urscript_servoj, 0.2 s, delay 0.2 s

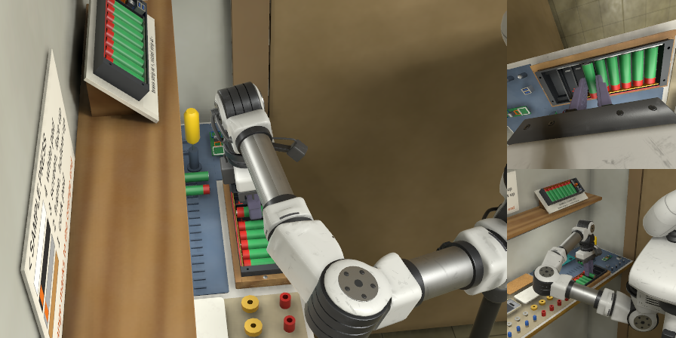R joints -18 100 78 107 71 99 100, 592 -273 40, -10 2 -99, 21 98 0, 17. Torso joints 477. Camera 899 635 1021, -23 -69 -68, -95 32 0
servoj([-0.3192, 1.7390, 1.3642, 1.8752, 1.2442, 1.7321, 1.7516])
rq_move(216)
set_torso([0.477])

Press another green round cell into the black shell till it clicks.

servoj([-0.3199, 1.7354, 1.3694, 1.8779, 1.2489, 1.7278, 1.7515])
rq_move(182)
